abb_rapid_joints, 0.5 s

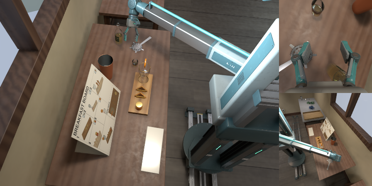R joints -53 87 219 213 31 -105 30, 449 726 946, -58 5 -81, -35 89 31, 68. Torso joints 696. Base. Camera -611 608 2046, 51 1 -86, 10 -99 4
MoveAbsJ [-53.4,86.5,219.0,212.8,30.9,-104.7,29.9], vmax, fine, tool0;
g_MoveTo 68.3;
Set_torso [695.7];
Set_base [0.0,0.0,0.0];

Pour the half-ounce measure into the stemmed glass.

MoveAbsJ [-61.9,86.6,216.1,210.0,8.4,-109.9,0.3], vmax, fine, tool0;
Set_base [-0.1,0.0,0.0];
